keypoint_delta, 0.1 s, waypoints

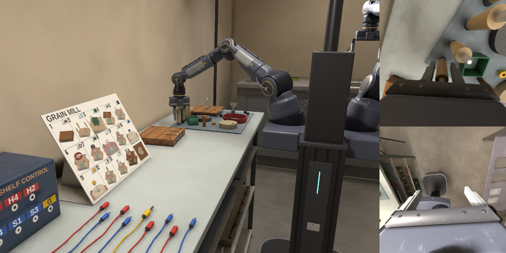R 879 75 1601, 0 100 0, 94 0 -35, 110. L -58 425 1720, 0 100 0, 98 0 20, 38. Base. Camera 474, 0 27 96, 100 0 0

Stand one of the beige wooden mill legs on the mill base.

R500500500501500500501500500 L500500499474500496527500507 B500500500
